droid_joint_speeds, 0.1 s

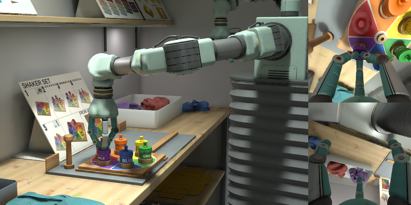R joints -27 133 28 114 -81 84 105, 407 -326 306, 0 0 -100, 0 100 0, 142, tips 0 -82 147, 71 41 147, -71 41 147. L joints 75 74 -84 85 -122 96 -125, 445 534 87, 1 0 -100, -30 -95 0, 3, tips 0 9 145, 8 -5 146, -9 -5 145. Torso joints 398. Base. Camera -368 1642 447, 49 -86 -16, -87 -50 0

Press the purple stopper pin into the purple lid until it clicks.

[0.02, -0.02, -0.01, 0.02, -0.01, 0.00, 0.00, 0.00, 0.000, 0.000, 0.000, 0.000, 0.000, 0.000, 0.000, 0.000, 0.000, 0.00, 0.02, 0.01, 0.03, -0.01, 0.01, 0.02, 1.00, 0.000, 0.000, 0.000, 0.000, 0.000, 0.000, 0.000, 0.000, 0.000, 0.000, 0.000, 0.000, 0.00]
